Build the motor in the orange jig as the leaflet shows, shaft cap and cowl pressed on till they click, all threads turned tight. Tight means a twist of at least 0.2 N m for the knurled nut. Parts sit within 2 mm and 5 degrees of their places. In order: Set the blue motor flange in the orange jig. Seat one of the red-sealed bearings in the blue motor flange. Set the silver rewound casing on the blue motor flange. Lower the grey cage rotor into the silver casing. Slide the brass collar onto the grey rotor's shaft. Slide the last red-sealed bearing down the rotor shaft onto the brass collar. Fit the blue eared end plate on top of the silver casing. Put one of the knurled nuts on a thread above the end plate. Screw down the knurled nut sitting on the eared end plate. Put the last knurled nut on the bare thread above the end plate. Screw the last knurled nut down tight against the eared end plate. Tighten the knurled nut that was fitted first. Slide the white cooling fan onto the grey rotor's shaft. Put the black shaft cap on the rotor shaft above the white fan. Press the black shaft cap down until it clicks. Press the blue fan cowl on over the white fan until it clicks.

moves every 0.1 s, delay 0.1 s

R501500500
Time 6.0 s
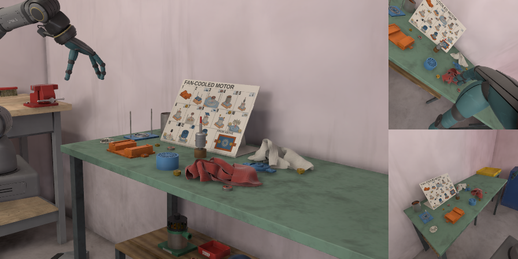C512 R420527590500600500585500552081t513490603i518589604m503590605e337502615

hold
R501501500e498496500
Re497491500
Re495486500
Re494483500
Re494480499
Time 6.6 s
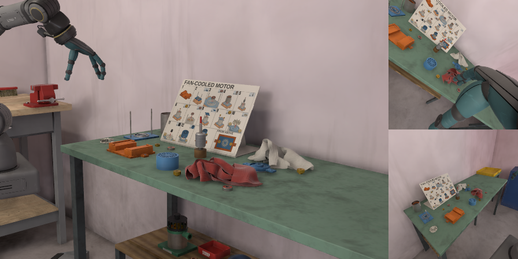C512 R420527590500600500585499552081t513490603i518589604m503590605e336499615

Re494477499
Re495476500
Re495475500
Re496476500
Re497478500
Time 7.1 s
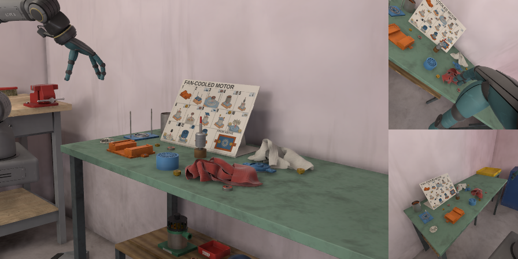C512 R420527590500600500585499552081t513490603i518589604m503590605e334490615

R501499501e498481500
Re499485500
hold
Re500494500
hold
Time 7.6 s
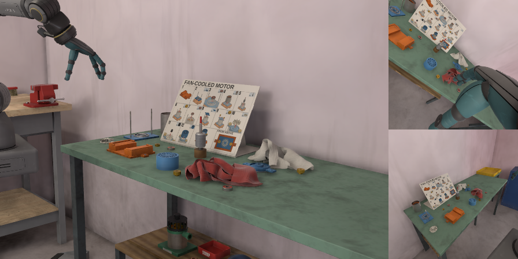C512 R420527590500600500585500552081t513490603i518589604m503590605e333482615

R501499500
hold
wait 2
Ri499500500m500489500
Ri497500500m500467492
Ri496500500m501453473
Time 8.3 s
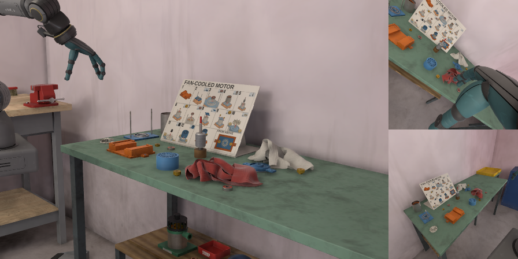C512 R420527590500600500585500552081t513490603i517589604m503582605e333481615

Ri496500500m502462461
Rm502481467
hold
hold
hold
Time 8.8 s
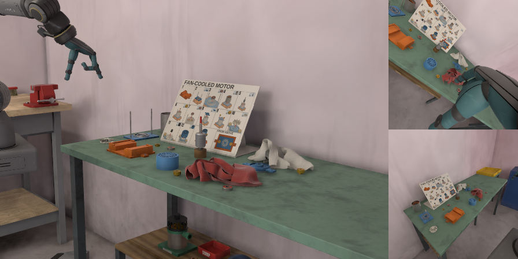C512 R420527590500600500585500552061t513490603i513589604m505537564e333481615

R501503511500497500500t500504501i500491501
R502507523500493500500t500510501i500486501
R503513539500487500500t500512501i500485501
R504517551500483500500t500513500i500487500
R504520560500480500500t500511500i500494500
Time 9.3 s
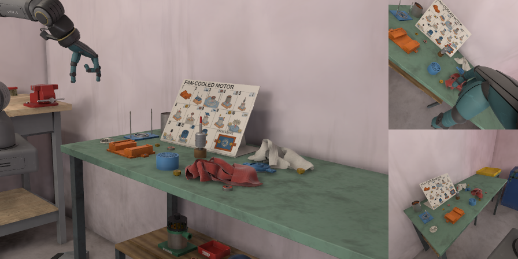C512 R420530599500600500580500560042t513500605i513573605m505537563e332481615

R504521564500479500500t500505500i500495500
R504522564500479500500t500505500
R504522565500479500500
R503522564500479500500t500503500
R504521565500479500500t500502500i500496500m500500499
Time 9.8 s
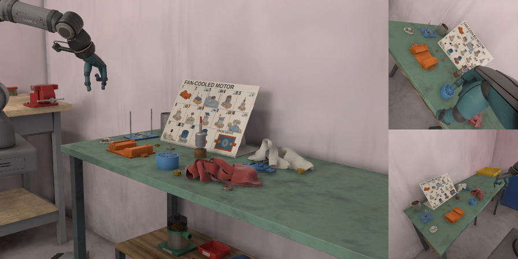C512 R422539626500600500558500582029t513510605i513567605m505537563e333481615

R504521565500479501500t501510499i501489499m500500498
R504521565501479500500t500502500i500498500m500500499
R504521564501479500500t500499500i500504500m500500501
R504521564501479500500m500500501
R504522564500479500500
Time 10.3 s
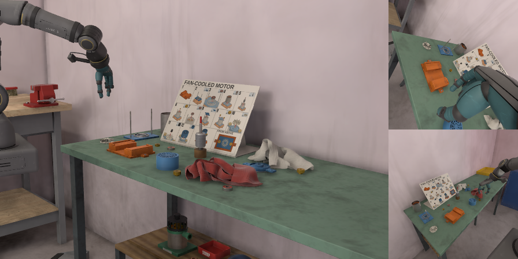C512 R424548653500600500530500596024t513513604i513564605m505537562e343481620

R504522565500479500500
R503522564500479500500
R503521564501479500500
R503521564501479500500
R504521565501479500500
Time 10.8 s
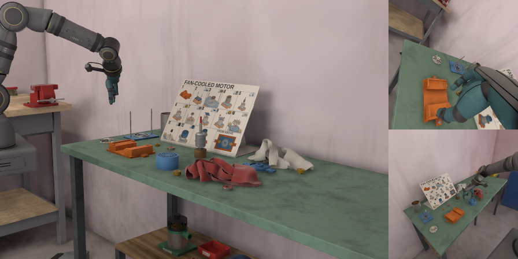C512 R425557681500600499498501600027t513512604i513566605m505537562e358484630

R504522565501479500500
R504522564501479500500
R504521562501480500500
R503520559501481499500
R503516548501485499500
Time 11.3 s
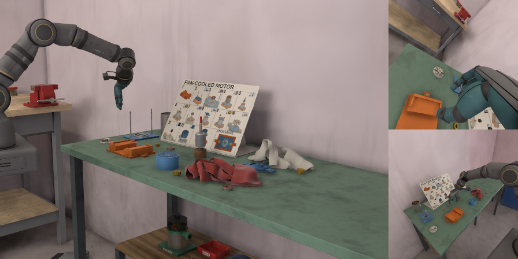C512 R427567709499600499467500595027t513512604i513566605m505537562e373496645

R502512535500489500500
R502506519500493500500
hold
R500500502
hold
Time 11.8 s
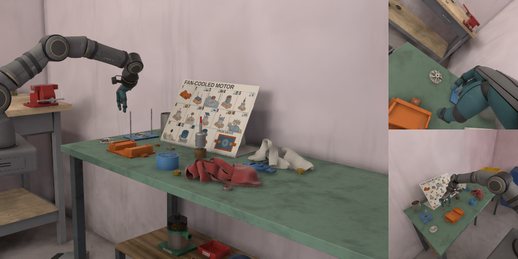C512 R428571721500600499455501589027t513512604i513566605m505537562e381509654

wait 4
R501499499
hold
R501499499
R501499499
hold
hold
B501500500
B508500504
B520500511
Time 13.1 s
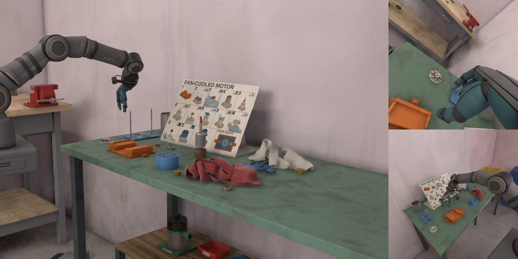C512 R428570721500600499455500589027t513512604i513566605m505537562e381509654

B534500518
B546500524
B555500529
B560501531
B561501532
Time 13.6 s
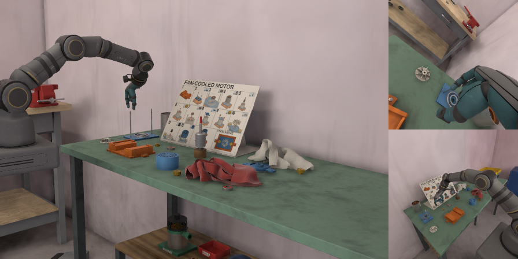C512 R436570738500600500449500586027t513512604i513566605m505537562e394509668

B557501530
B550501527
B541500521
B529500515
B514500508
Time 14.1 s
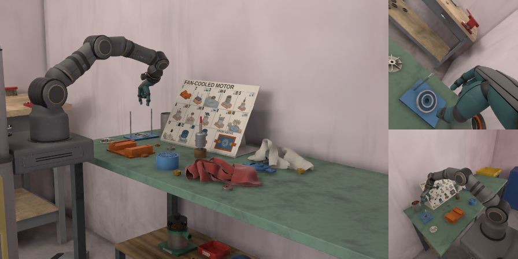C512 R447571766500600499440501580027t513512604i513566605m505537562e412509691

hold
hold
hold
hold
hold
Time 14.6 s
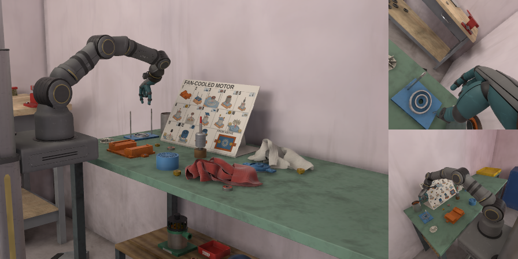C512 R447570769500600500439500579027t513512604i513566605m505537562e414509694

hold
R498505498
R497510497501500500500
R497509497
hold
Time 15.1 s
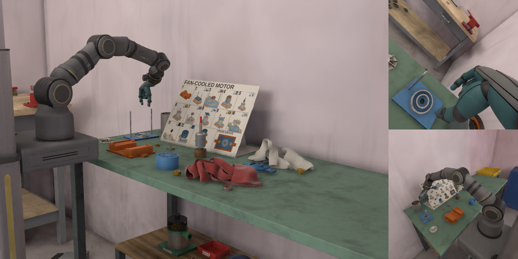C512 R447573768500600500439500579027t513512604i513566605m505537562e414508694

hold
hold
R500509500
R499518500
R499531500499500500500
R499539500
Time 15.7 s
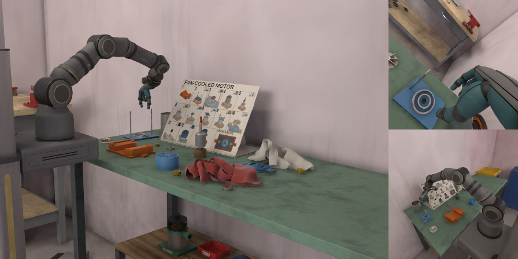C512 R446576768500600500439500579027t513512604i513566605m505537562e414509694

R500546500
R500548500
R500548499
R500546499
R501540499
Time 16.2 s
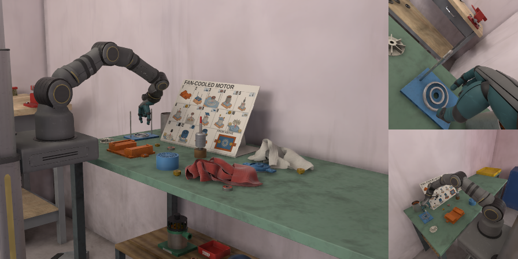C512 R446595768500600499439501579027t513512604i513566605m505537562e417516697

R500533500
R500524500
R500517499
R501510499
hold
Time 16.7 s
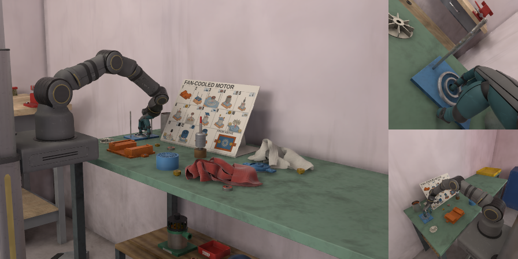C512 R446609768500600499439501579027t513512604i513566605m505537562e420523699

hold
hold
Rt500506500i500495500
hold
hold
Rt500505500i500495500
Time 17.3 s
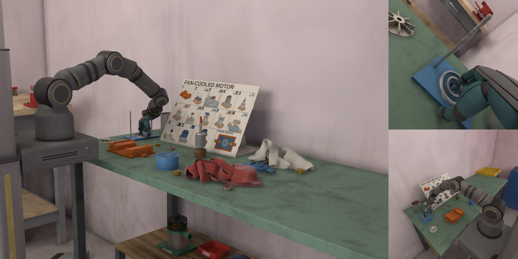C512 R446609768500600500439500579022t513516605i513565605m505537562e420523699

Rt500499500
Rt500507499i500493499
Rt502525493i503475493m500500498
Rt505540482i506462483m500500497
Rt505543478i507458478
Rt505543477i507457477m500500497
hold
Rm500500497
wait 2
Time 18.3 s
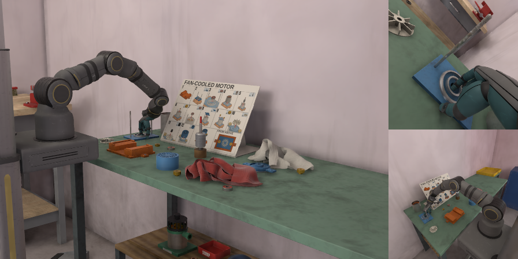C512 R446609768500600500439500579017t513521604i513563605m506537557e420523699

Rm500500498
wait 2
R500497499m500501498
R500490499500501500500
R498477499500503500500
R496464498500507500500i507456476e487471494
R493454497500513500500
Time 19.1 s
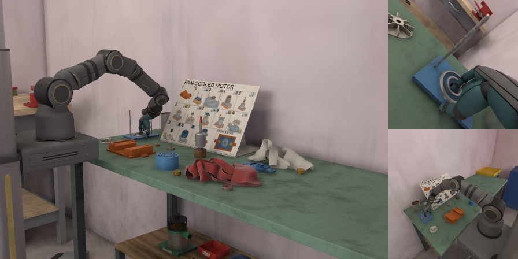C512 R446607768500600500440500580017t513521604i513563605m506538553e420521698

R491449496500517500500
R489447496500520500500
R489447495500521500500
R488447495500522501500
R489448495501522501500
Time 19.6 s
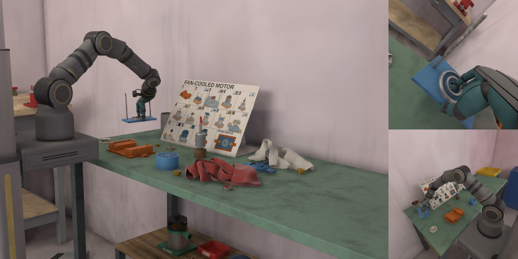C512 R442587767500600499461501592017t512521604i513563605m506538553e410503692

R489448495501522500500
R489448496500521500500
R489449496500521500500
R490452496500519500500
R492461496501516500500
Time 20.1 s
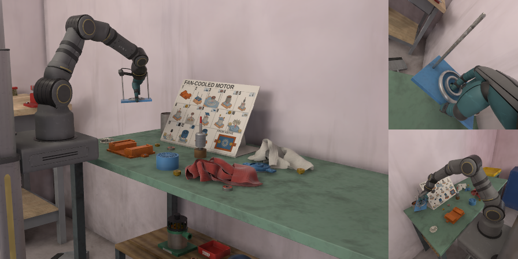C512 R437565765500600499492501600017t512521604i513563605m506538553e397490682

R494471497501512500500
R497483498
R500491499500503500500
hold
hold
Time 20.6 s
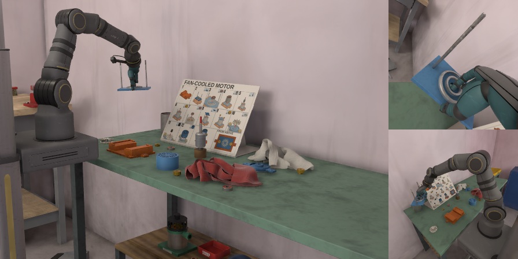C512 R435554764500600500508500600017t512521604i513563605m506538553e391486677

hold
hold
B496494500
B489484500
B482473500
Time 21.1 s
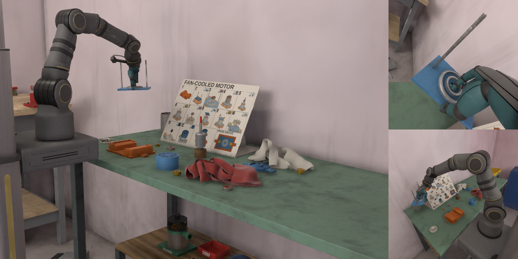C512 R435554764500600499508501600017t512521604i513563605m506538553e391486676

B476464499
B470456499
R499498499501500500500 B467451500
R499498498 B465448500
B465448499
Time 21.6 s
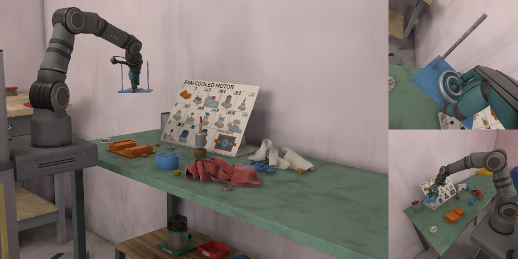C512 R439554739500600499509501600017t512521604i513563605m506538553e395486652

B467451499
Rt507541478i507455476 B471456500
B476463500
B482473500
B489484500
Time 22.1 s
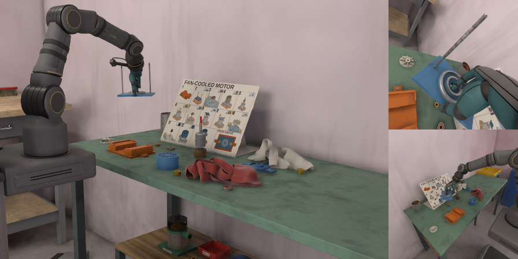C512 R443554709500600500509500600017t513521604i513563605m506538553e399486622

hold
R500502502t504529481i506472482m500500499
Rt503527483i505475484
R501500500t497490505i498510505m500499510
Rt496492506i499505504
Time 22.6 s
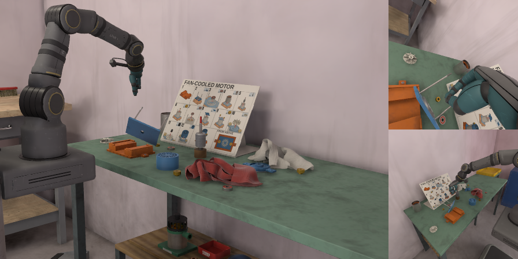C512 R444554705500600500509500600000t517540599i514545602m506538552e400486617

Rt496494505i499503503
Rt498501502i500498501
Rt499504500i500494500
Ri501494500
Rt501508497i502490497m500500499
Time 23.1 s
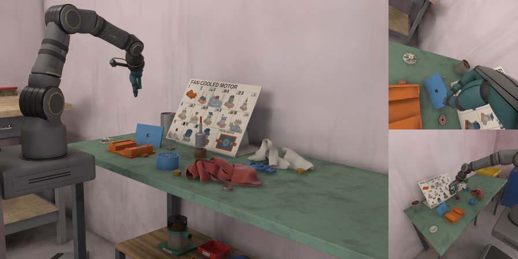C512 R444553705500600500509500600000t513535605i513548606m506537563e400486617

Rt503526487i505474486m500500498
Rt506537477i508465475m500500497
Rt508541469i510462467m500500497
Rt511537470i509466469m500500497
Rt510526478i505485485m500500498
